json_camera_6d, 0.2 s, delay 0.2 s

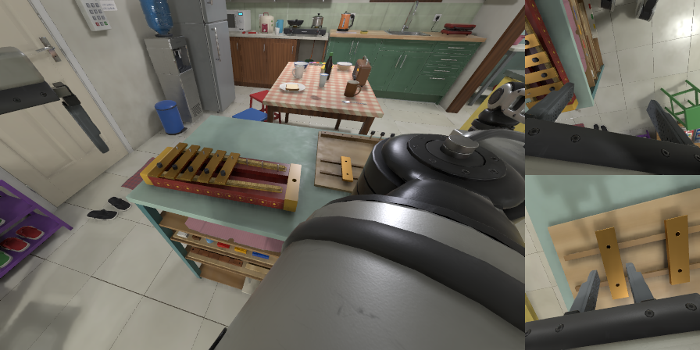R 558 -5 521, -4 80 60, -97 -18 18, 40. L -287 -15 237, 0 71 70, -63 54 -55, 110. Base. Head -51 44. Camera 430, 0 -71 -70
{"right": {"position": [0.558, -0.005, 0.521], "rotation": [-0.255, 0.569, -0.782, -0.966, -0.182, 0.183], "gripper": 0.040}, "left": {"position": [-0.287, -0.015, 0.237], "rotation": [0.775, 0.443, -0.451, -0.632, 0.543, -0.553], "gripper": 0.110}, "base": [0.000, 0.000, 0.000], "head": [-0.885, 0.775]}

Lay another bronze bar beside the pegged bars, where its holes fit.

{"right": {"position": [0.558, 0.013, 0.540], "rotation": [-0.259, 0.569, -0.781, -0.965, -0.185, 0.186], "gripper": 0.040}, "left": {"position": [-0.287, -0.015, 0.237], "rotation": [0.775, 0.443, -0.451, -0.632, 0.543, -0.553], "gripper": 0.110}, "base": [0.000, 0.000, 0.001], "head": [-0.885, 0.775]}
